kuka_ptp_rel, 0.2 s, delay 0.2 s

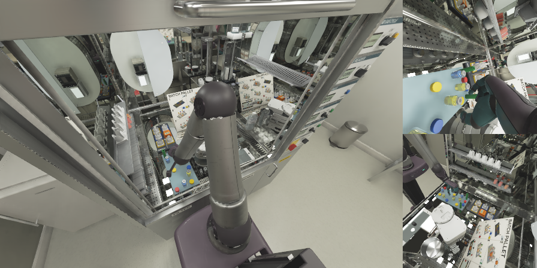R joints 8 33 20 128 31 -27 -68, 501 43 93, 22 -38 -90, 86 50 0, 27, tips 15 18 124, 15 76 125, 7 44 74, -10 40 66, -22 39 59. Torso joints 747. Base. Camera 15 120 784, 63 -29 -72, -42 -91 0

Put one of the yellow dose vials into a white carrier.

PTP_REL {A1 0.27, A2 1.78, A3 0.39, A4 -0.13, A5 -0.83, A6 -1.61, A7 0.33}
GRIP(18.9)
SET_thumb({thumb_x 0.1, thumb_y 2.5, thumb_z 0.0})
SET_index({index_x 0.0, index_y -1.9, index_z 0.0})
